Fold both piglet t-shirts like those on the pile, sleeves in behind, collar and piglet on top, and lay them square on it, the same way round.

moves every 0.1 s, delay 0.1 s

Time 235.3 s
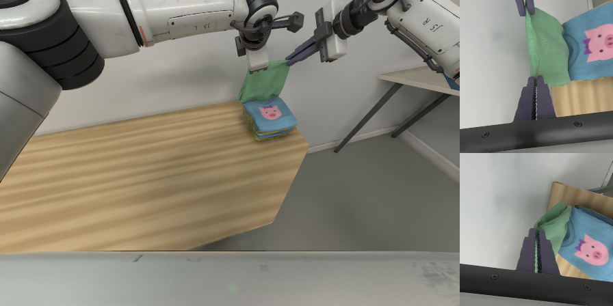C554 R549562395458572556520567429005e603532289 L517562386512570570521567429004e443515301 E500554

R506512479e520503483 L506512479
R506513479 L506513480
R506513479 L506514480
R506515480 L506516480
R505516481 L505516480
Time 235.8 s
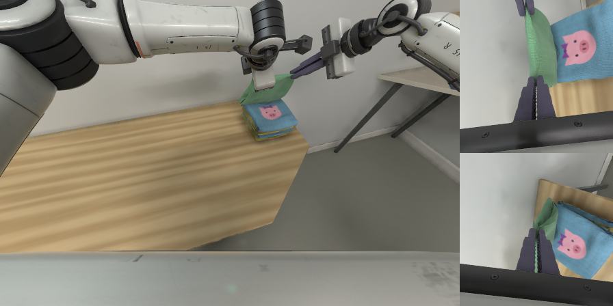C554 R552569384458572556520567429005e613534280 L520569375512570570521567429004e442516301 E500554

R505517481 L505517481
R505518481 L505518481
R504518483 L505518482
R504518483 L504517483e504501500
R504516484 L504517485e504502500
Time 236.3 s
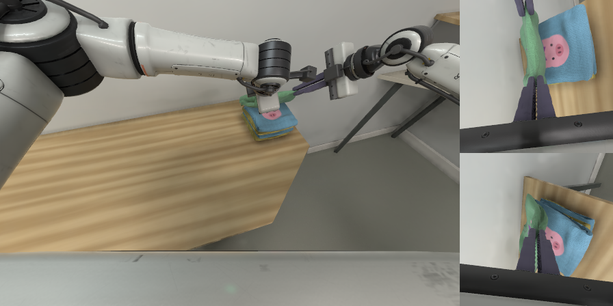C554 R555578373458572555520567429005e620538271 L523578364512571570521567429004e442518302 E500554

R504515486 L504516486
R504516487 L504516487
R503514489 L503514488
R502508493 L502508492
hold
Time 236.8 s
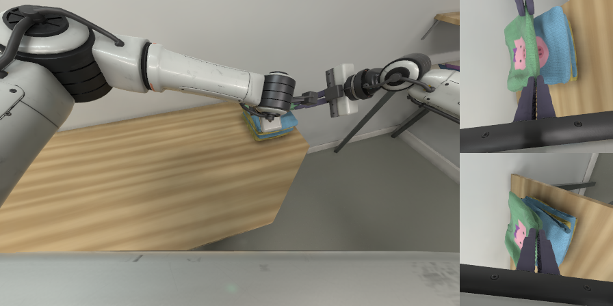C554 R557587366457572555520567429005e624540264 L525587357512571570521567429004e444521302 E500554

hold
hold
hold
R500500500
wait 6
R501503496500499500500 L501504495500499500500
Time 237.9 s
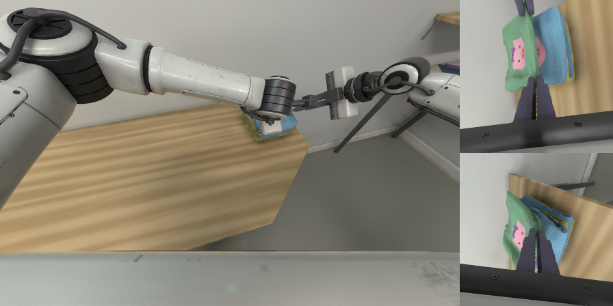C554 R557588365457572555521567429005e625540264 L525588356512571570521567429004e444521302 E500554

R502507493500498500500 L503507491
R503508492500498500500 L504508490500498500500
R502508493500498500500 L503508491
R502507494 L502507493500499500500
R501506495500499500500 L501506494500499500500
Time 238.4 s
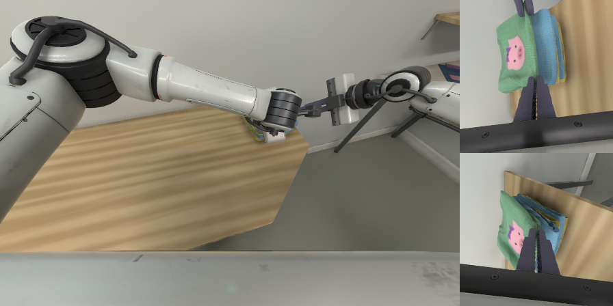C554 R558591362456572554522567429005e626541261 L526591352511571570522567429004e447523302 E500554

R501506496500499500500 L501506495500499500500
R501505496500499500500 L501506496
R501503498
hold
hold
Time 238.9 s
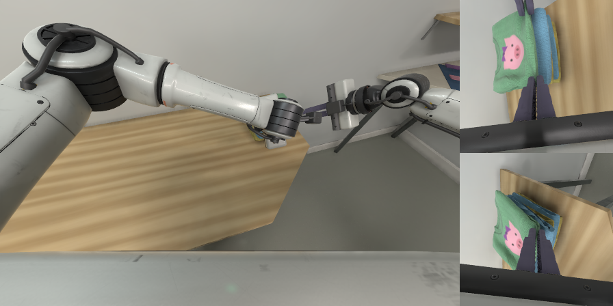C554 R559594360455572553523567429005e627541259 L527594350510571570523567429004e448524302 E500554

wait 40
R500500500500500500510 L501500499500500500505
R500500500500500500504
R500500500500500500509 L500500500500500500510
R500499500
L500499500
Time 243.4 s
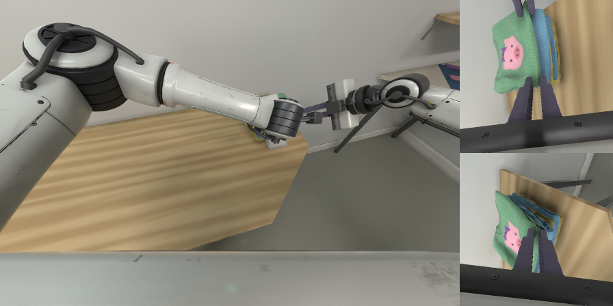C554 R559594360455572553523567429015e627541259 L527594350510571570523567429014e448524302 E500554

L500499500
hold
hold
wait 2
R500500500500500500511 L500500500500500500511
R500499500 L500499500
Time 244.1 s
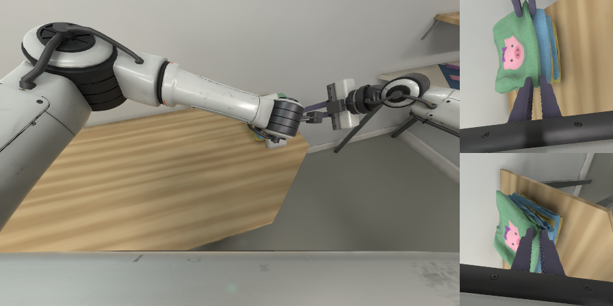C554 R559593360455572553523567429014e627541259 L527593350510571570523567429014e448524302 E500554

R500498499500500500511 L500498500500500500522
R500498499 L500498499
R500498499
R501499499 L501499498
R501499497 L501498497
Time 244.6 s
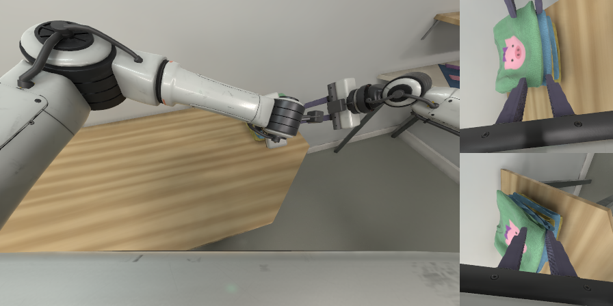C554 R559593360455572553523567429036e627541259 L527593349510571570523567429036e448524302 E500554

R501499495 L502498495
R502498493 L502498493
R503498490 L503498491
R503498489 L503498489
R503497489 L503497488
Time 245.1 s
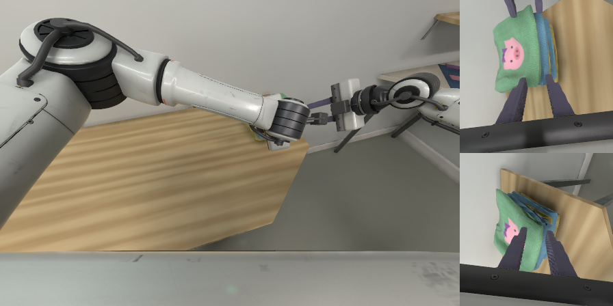C554 R560592357455572553523567429036e628540256 L528592347510571570523567429036e449523302 E500554

R504494489499500500505 L503494489500499500505
R503490488498500499500 L504490489498500500500
R503484488498500499509 L504485488497500499510
R502479488497499499500 L503479488497500499500
R502476489497499499505 L502475489497500499505
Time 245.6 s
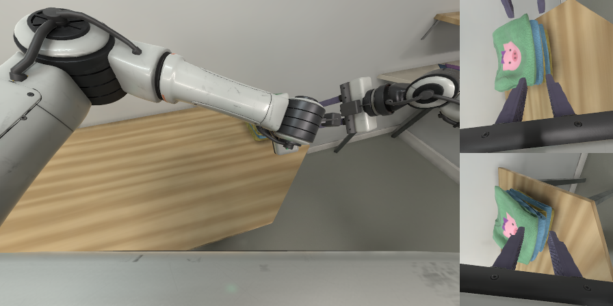C554 R562587350456573552523565428045e631538251 L530587340510572568524565428045e451520301 E500554

R502474492497500499500 L501473492497500499500
R501473495496500499510 L500474495497500499510
R498474499495500499500 L499474499496500499500
R497474501495500498510 L498474502495500498510
R497473503495500498500e493490519 L497474504494500498500e494495500
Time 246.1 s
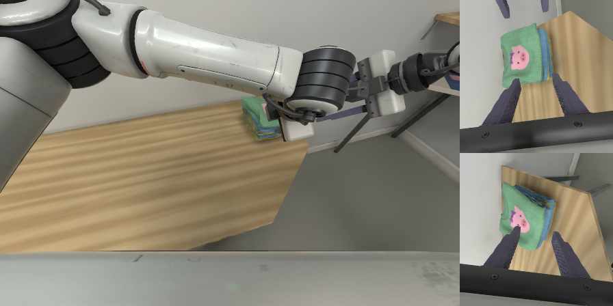C554 R563573347457577547525560424060e630535252 L530573336512576564525560424060e448514300 E500554

R497473505494500498510e491488521 L496473505494500499510e493489498
R495473507494500498500 L496472506495500498500
R494471509495500499510 L495470509495500498510
R493470511495500499500 L493470512495500498500
R494476510496500498500 L495476510496500499500
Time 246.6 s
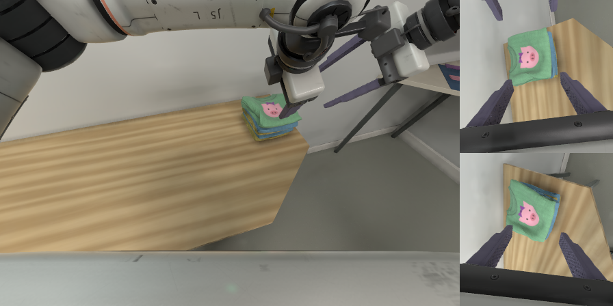C554 R560558349460583538527551418090e625529265 L528558339515582555527550418090e444508299 E500554

R497488505 L497488505
R500497502
R501500500
R500500500500500500500
hold
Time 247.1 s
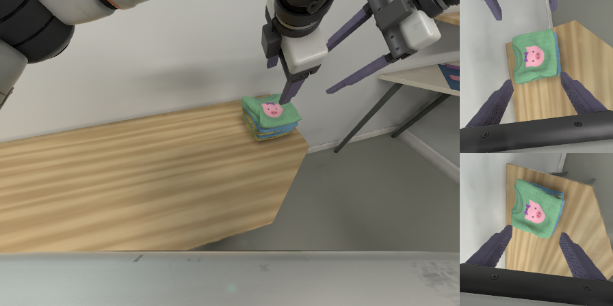C554 R559551352461585535528547416090e620526271 L527551342515584552527547416090e443506299 E500554

hold
R502506515501501500488 L490506512497501496490
R505512530503501500476 L481512524495502493480
R504515535503501500500 L477515529494502491500
R505515532503501500464 L479515526494502491470
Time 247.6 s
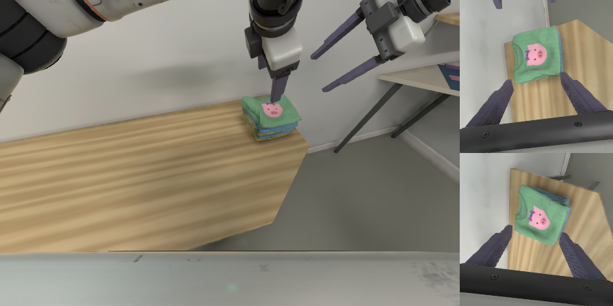C554 R560554359462585537527548417090e619527273 L523554347520585549528543414090e436510300 E500554

R505515530503502499500 L481515523494503492500
R504516529503502499475 L482516523494503492490
R504516528504501500500 L483516522494502492500
R504517525504501500488 L485517520494502492490
R503517523504502499500 L489517518494503491500
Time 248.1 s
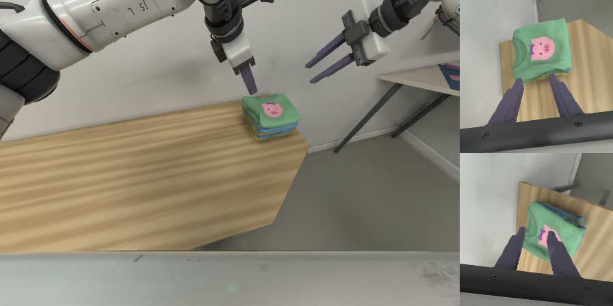C554 R562563376463582543525553419032e613530280 L511563361538585536530526408041e423522301 E500554

R502518522503502499496 L490518517495502492496
R501519520503501500500 L491519515496501493500
R501520518503501500495 L493520514496501494497
R502520516503501500500 L494520513496500494500
R501521516503501500496 L495521512496500494496
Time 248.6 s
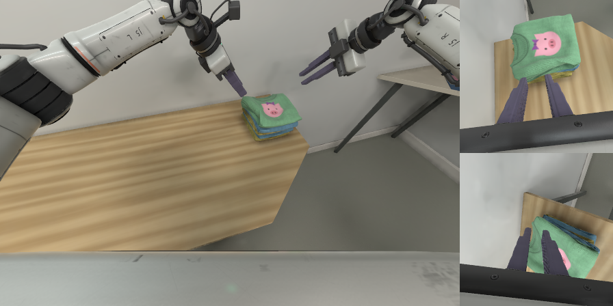C554 R563573387464581547524557421021e608534284 L507572369549583527529514405033e419532301 E500554

R501522515503501500500 L495523512496500494500
R501524514503501499495 L496524511496500494497
R500524512 L497524509496500494500
R500523509502500500500 L498522507497500494500
R500514506502500500500 L498514504
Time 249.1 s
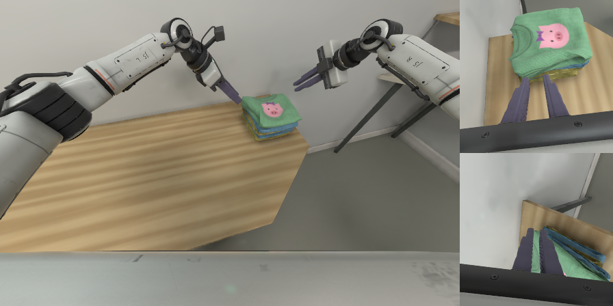C554 R563586395465578552524560424012e604540287 L504586375560578520530502405026e420542301 E500554

L499505501499500499500
hold
hold
R499512499 L503510501
R497524499e500507499 L505519501
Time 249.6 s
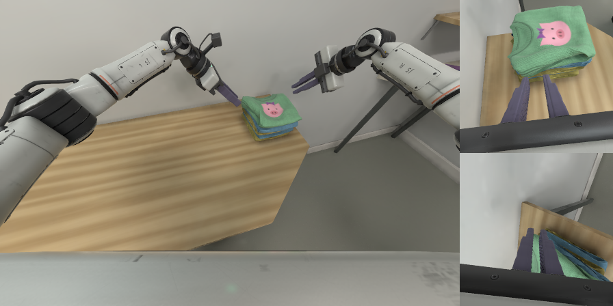C554 R563589396465578553524562425012e604542287 L504589376562576519530500405026e421544301 E500554

R496525499 L506521501
R496516499 L506515502
R494508498 L506508502
R493504498 L507503502
R492501497 L507501502
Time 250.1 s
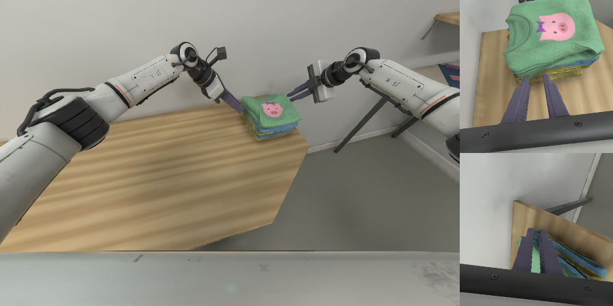C554 R561598395466578553524561425012e603545287 L507597377561577519530500405026e425548301 E500554

R492501497 L506501503
R494500498 L506501503
R495500498 L507501502
R497500499 L507501502
L507501502
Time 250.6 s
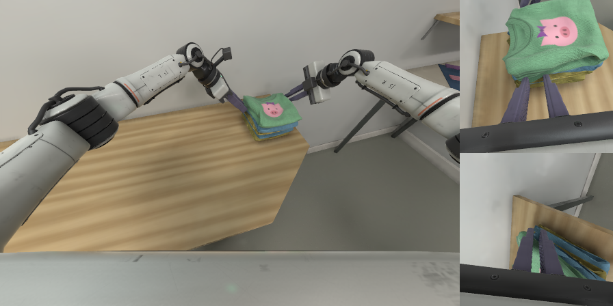C554 R557599394466578553524562425012e604545287 L511598378562577519530500405026e429547302 E500554

L507500502
L508500502
L508500502
L507500502
L504500502
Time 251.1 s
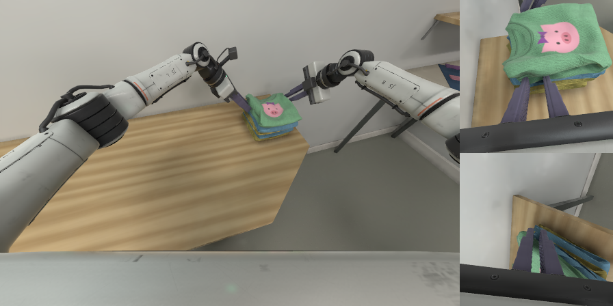C554 R557599394466578553524561425012e604545287 L515598379561577519530500405026e434547302 E500554

L501500501
hold
hold
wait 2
R501500501 L498500499
R503501501 L495500499
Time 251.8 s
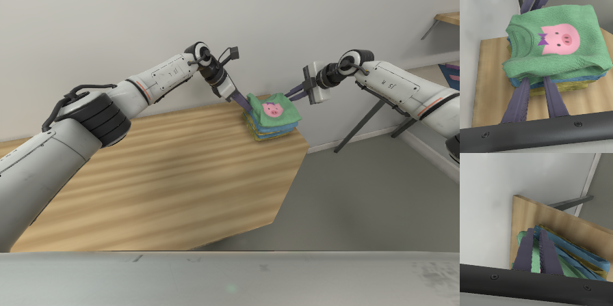C554 R557599394466578553524561425012e604545287 L516598380561577519530500405026e436546302 E500554

R504501501 L493499498
R505501501 L493499498
R505501502 L492499497
R506500502 L490499497
R507500502 L488500497
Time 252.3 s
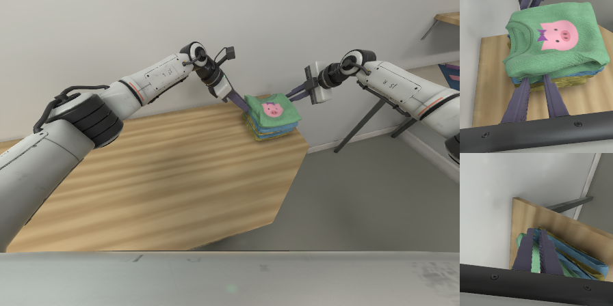C554 R559599395465578553523562425012e603546287 L512597379561577519530500405026e431547302 E500554

R508499502 L488500496
R507499502 L489499496
R506497502 L490497497
R505492502 L492493498
R504486501 L493488498
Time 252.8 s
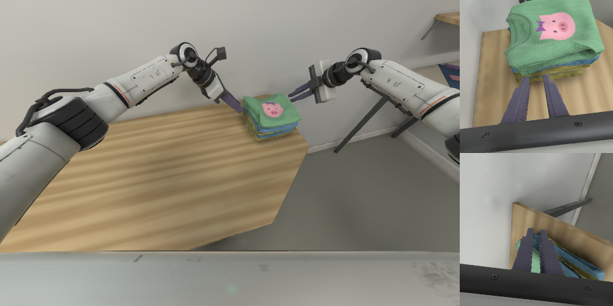C554 R563599396465578553524561425012e603545287 L506597377561577519530500405026e424548301 E500554

R504478499 L494482498
R503474498 L495479498
R501482499 L497486498
L499496500
hold
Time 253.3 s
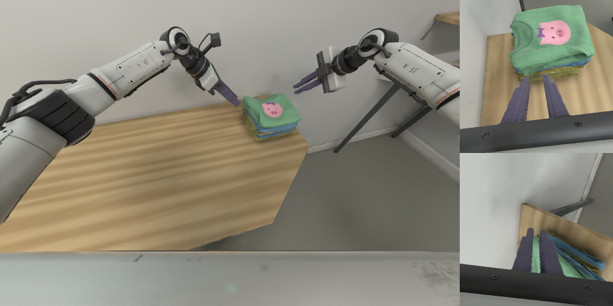C554 R565588396466578553524562425012e605541287 L503588376561577519530500405026e420544301 E500554

hold
L501495499504507504500
L503491499509513507503
L504489500510514508500
L504490499509514509505
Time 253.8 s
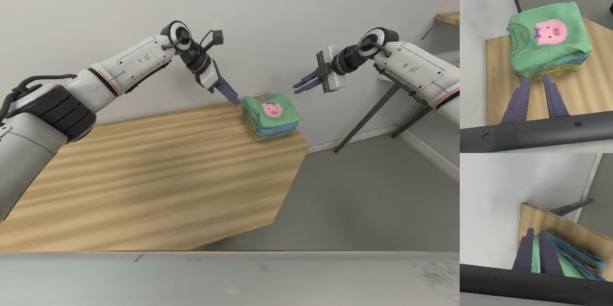C554 R565589396466578553524561425012e605541287 L504586376559578518520507402026e422542301 E500554

L504491500510514509500
L504492499510515508500
L504493500510515508500
L504494500509514508503
L504495500509514508500
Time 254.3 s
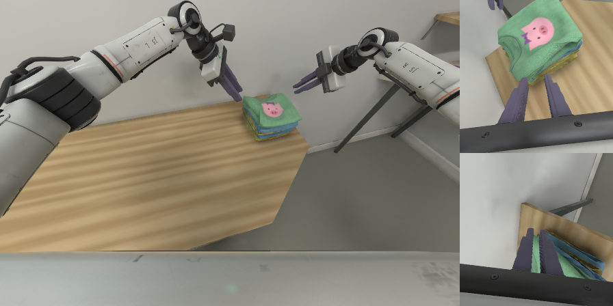C554 R565589396466578553524561425012e605541287 L506582375551584518490527404031e428536303 E500554

L504496500510514508500
L504497501510514508500
L504498501510514509503
L505499501509514509500
L504500501509514508500
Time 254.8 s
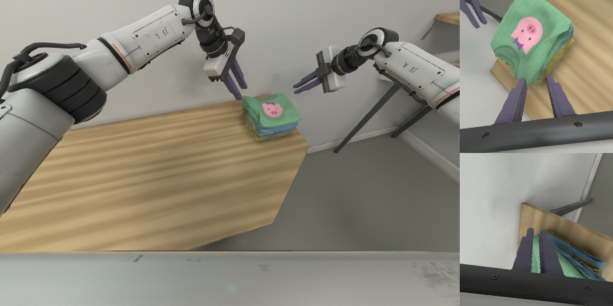C554 R565589396466578553524561425012e605541287 L508580375543588521460539417037e433532303 E500554

L504501502510514508500
L505501502510514508504
L505501502509514508500
L505502501509515508500
L505502502510515508500
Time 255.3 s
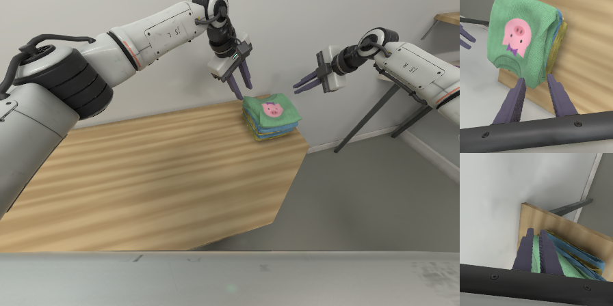C554 R565589396466578553524561425012e605541287 L511580376535590527434544440041e437530303 E500554

L505502502510514508503
L505503502510514508500
L506504502509514508500
L505506502509514509500
L505506501509513508500
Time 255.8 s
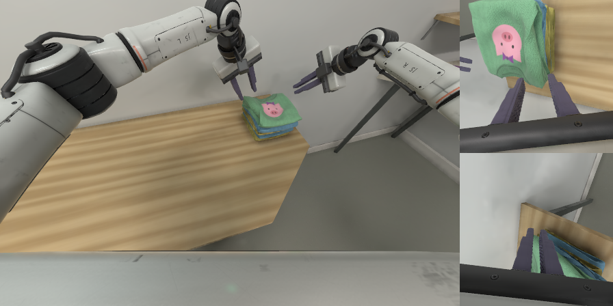C554 R565589396466578553524561425012e605541287 L513582377529589534414540469044e439529303 E500554

L503504501506508504500
hold
L500500500500500500500
hold
hold
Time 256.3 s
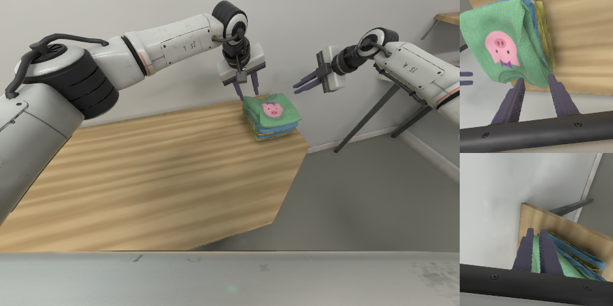C554 R565589396466578553524561425012e605541287 L515584378528588539408536484044e439530303 E500554

hold
L503506502501499505500
L507511503503497510500
L508513503504496511500
L505512503504496510500
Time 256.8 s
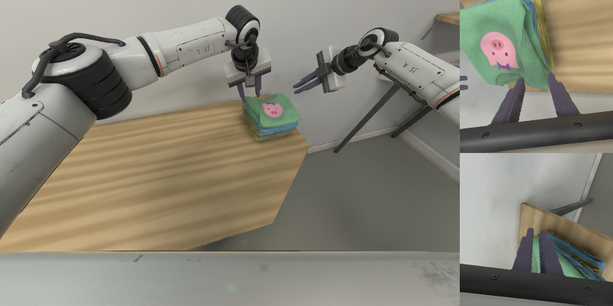C554 R565589396466578553524561425012e605541287 L517586378520589541406529483044e445529303 E500554

L502511502503497507500
L502510501502498504500
L501510501501499503500
L501509501501500503500
L500508502501499503500
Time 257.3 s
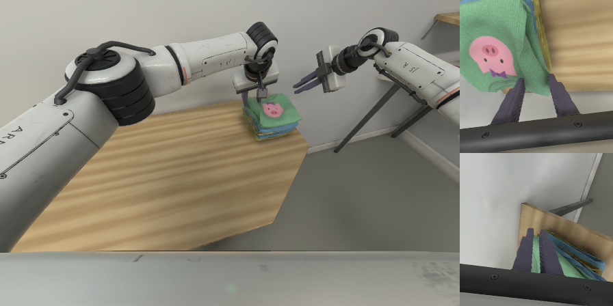C554 R565589396466578553524561425012e605541287 L518593380507589546404518479044e455531301 E500554

L500507501501499502492
L499504500
L499502499500500500490
L499501499500500500490
L498500499500500500490
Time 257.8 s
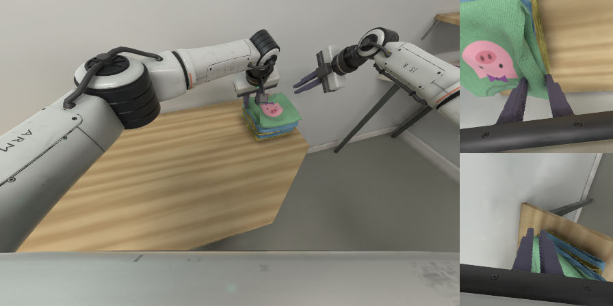C554 R565589396466578553524561425012e605541287 L518595380504588547404516478034e457532301 E500554

hold
L498500500500500500492
L498500500
L498500500500500500494
L498500499
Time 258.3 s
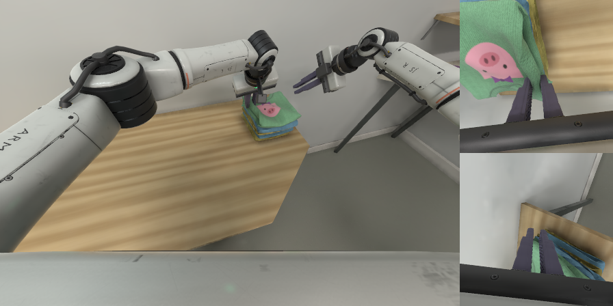C554 R565589396465578553524561425012e605541287 L517595380504588547404516478011e456532301 E500554

hold
L499500500
hold
L500500500500500500494
L500500500500500500494
hold
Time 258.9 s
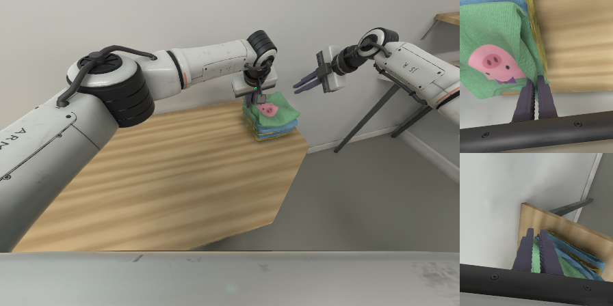C554 R565589396466578553524561425012e605541287 L516595379504588547404516478007e455532301 E500554

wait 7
L499499500499500500505
L498499499499500500509
L498498499
L498498500500500500505
L499498500
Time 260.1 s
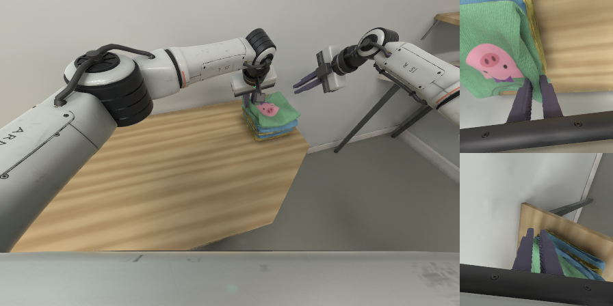C554 R565589396466578553524561425012e605541287 L516594379504589546404516478020e454531301 E500554

L499497499
L499495499
L500493499500500500505
L501490498
L500488497500500500503
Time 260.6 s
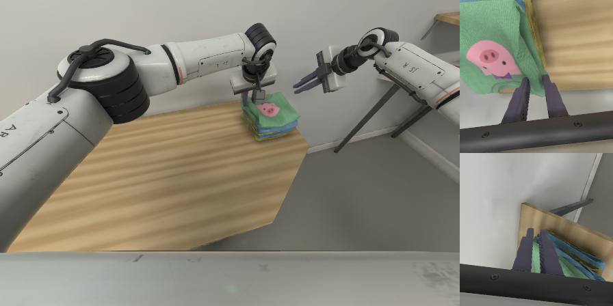C554 R565589396466578553524561425012e605541287 L515592379504589546404516478025e453530302 E500554

L500487497
L500486497500500500506
L500485496
L499485494501501499506
L498483493501501498500
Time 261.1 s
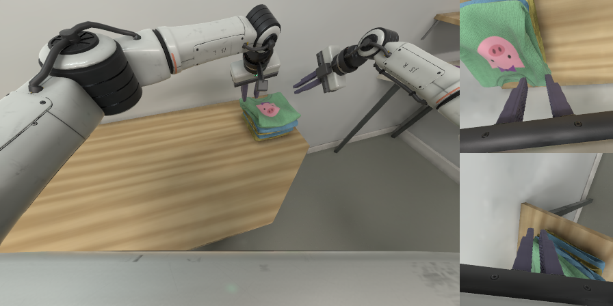C554 R565589396465578553524562425012e604541287 L515585377504589546404516478034e452526302 E500554

L498483492500501498500
L499490495
L500497498
L500501500500500500500
hold
L499501500500500499504
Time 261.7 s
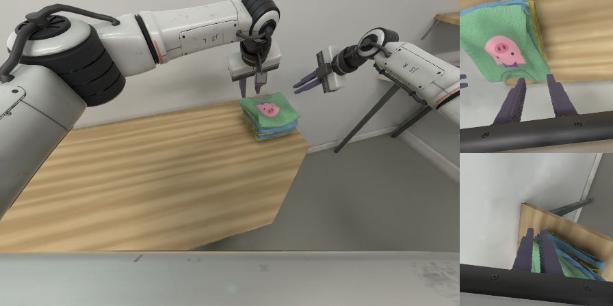C554 R565589396465578553524561425012e605541287 L515578374507588547404519480040e446522302 E500554

L495501500499502493500
L490502500497505487508
L487503501497506484500
R500500500 L489504501497506484504
L493504501497505484500
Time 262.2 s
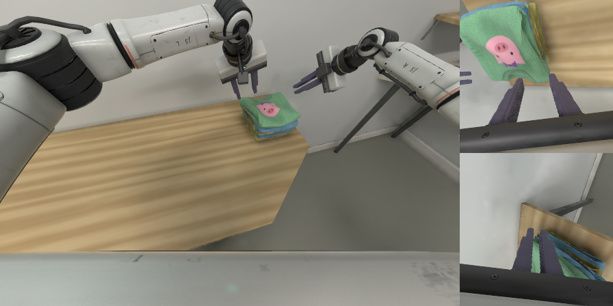C554 R565589396465578553524562425012e605541287 L511579374524587544407534485048e433526303 E500554

L495505502497505485503
L497506503497504486500
L498506504497503487504
L499508504498502487500
L499509504498502487503
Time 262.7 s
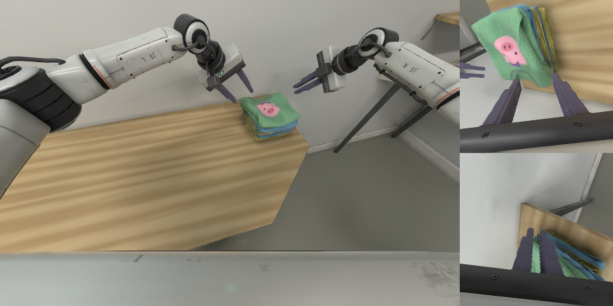C554 R565589396465578553524562425012e605541287 L508582375551578536419557489059e419537301 E500554

L499509504498502488500
L500510505498502488504
L500511505498502488500
L500511505498502489500
L501507503499501493500
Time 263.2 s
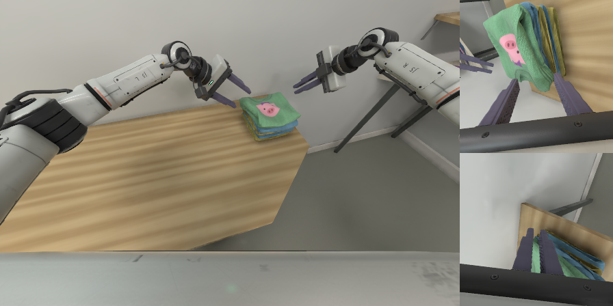C554 R565589396466578553524561425012e605541287 L508587378569565531434574490066e415549298 E500554

hold
hold
L500500500500500500500
L499500500
R499502500 L500500500
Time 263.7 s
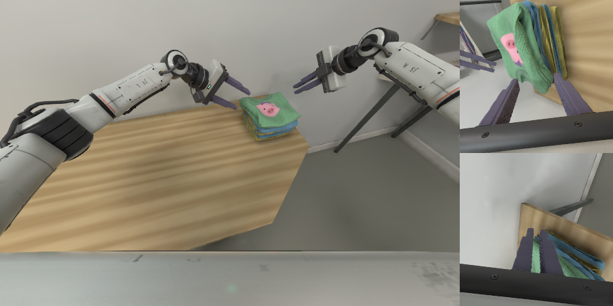C554 R565589396466578553524562425012e605541287 L508589379573561530439578490066e415552298 E500554

R497511500 L504501502
R495520500 L509503504
R494521500 L511503504
R493516499 L510502504
R491509498 L508501504
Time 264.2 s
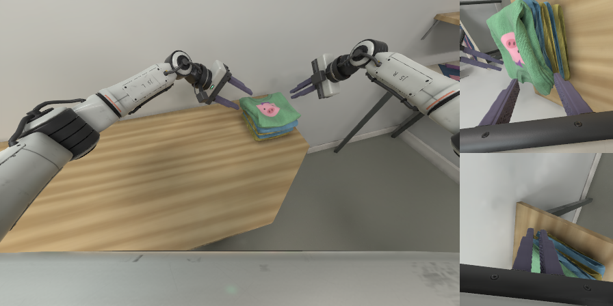C554 R563595396465578552524561425012e604544287 L511590380573561529439578490066e419552299 E500554

R490505497 L508500503
R491502497 L508499502
R493501498 L508498502
L507499502
L507499502
